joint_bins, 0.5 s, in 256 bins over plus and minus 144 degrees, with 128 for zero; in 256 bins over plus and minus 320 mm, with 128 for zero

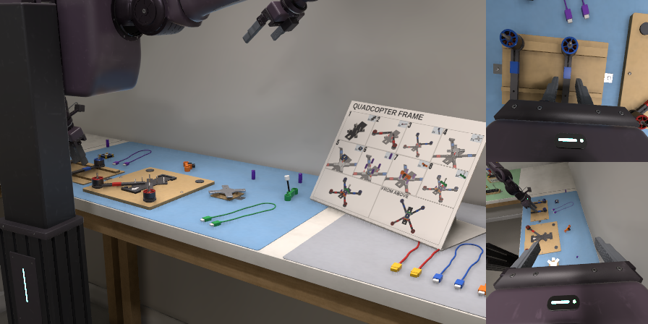R joints 1 103 12 107 -52 54 -121, 462 -283 442, 21 75 -63, 97 -25 2, 110. L joints 95 87 -148 128 -18 -34 -84, 329 303 51, 38 -6 -92, -14 -99 0, 33. Torso joints 870. Base. Camera -895 -925 494, 86 44 -26, 46 -89 -1

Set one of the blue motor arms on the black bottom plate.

128 128 128 128 128 128 128 255 119 123 134 124 132 129 130 77 128 128 128 128
